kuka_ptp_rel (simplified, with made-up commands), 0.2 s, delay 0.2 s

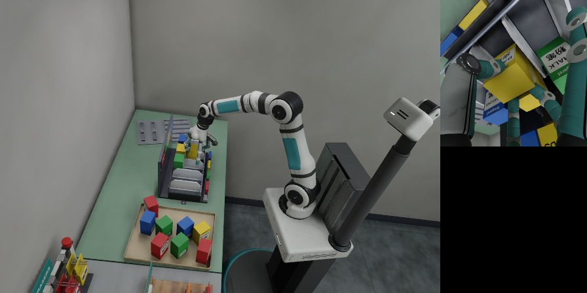R joints 49 23 102 9 46 -41, 452 -413 159, 18 -4 -98, 95 -24 19, 47, tips 0 -32 147, 94 -31 143, 18 25 147, -19 26 146, -95 -31 142. Torso joints 683. Base. Camera 654 774 1228, -21 -73 -65, -98 16 13

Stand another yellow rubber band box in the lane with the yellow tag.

GRIP(32.5)
SET_thumb({thumb_x 0.0, thumb_y -1.2, thumb_z 1.0})
SET_index({index_x 1.3, index_y -0.5, index_z -0.7})
SET_ring({ring_x -1.1, ring_y -0.4, ring_z 0.1})
SET_little({little_x -2.0, little_y -0.1, little_z -1.6})
